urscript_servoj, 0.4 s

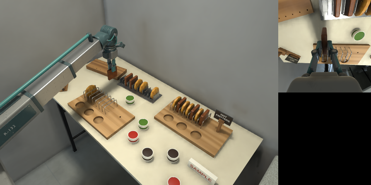R joints -12 100 184 184 1 -100 9, 846 176 940, 0 2 -100, 6 -100 -2, 16. Torso joints 531. Base. Camera 224 -673 1636, 54 54 -65, 70 -71 0
servoj([-0.2109, 1.7491, 0.184, 0.184, 0.0225, -1.7449, 0.1508])
rq_move(213)
set_torso([0.531])
set_base([0.000, 0.000, 0.0000])

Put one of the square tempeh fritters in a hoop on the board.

servoj([-0.2306, 1.7968, 0.125, 0.125, 0.0510, -1.7845, 0.2105])
rq_move(214)
